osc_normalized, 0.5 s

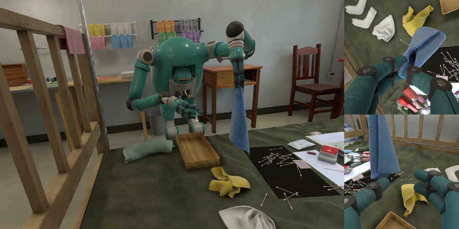R 594 -68 290, 83 51 -21, 52 -85 1, 36, tips 0 -27 145, 12 26 146, -12 26 146. L 723 77 441, 39 -10 -91, -80 45 -39, 0, tips 0 4 145, 12 0 146, -12 0 146. Base. Camera 1448 -365 597, -93 19 -32, 22 97 -6

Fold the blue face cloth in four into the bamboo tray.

[0.000, 0.000, 0.000, 0.000, 0.000, 0.000, 0.42, 0.000, 0.000, 0.000, 0.000, 0.000, 0.000, 0.000, 0.000, 0.000, -0.004, -0.020, -0.006, -0.219, 0.090, 0.523, 1.00, 0.000, 0.000, 0.000, 0.000, 0.000, 0.000, 0.000, 0.000, 0.000, 0.000, 0.000, 0.000]
